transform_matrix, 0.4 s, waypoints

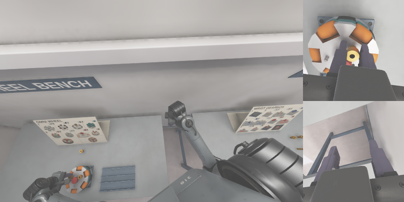R 300 -229 1116, 0 0 -100, 83 -56 0, 56. L 332 553 964, -1 0 -100, 83 -56 -1, 25. Base. Camera 212 -30 1807, 36 -21 -91, -50 -87 0
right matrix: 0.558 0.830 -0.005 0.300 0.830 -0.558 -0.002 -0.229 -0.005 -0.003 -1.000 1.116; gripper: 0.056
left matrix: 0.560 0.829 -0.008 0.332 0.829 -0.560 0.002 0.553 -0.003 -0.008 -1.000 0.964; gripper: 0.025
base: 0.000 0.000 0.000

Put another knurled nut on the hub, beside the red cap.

left matrix: 0.721 0.693 -0.007 0.334 0.693 -0.721 0.004 0.552 -0.003 -0.008 -1.000 0.963; gripper: 0.014
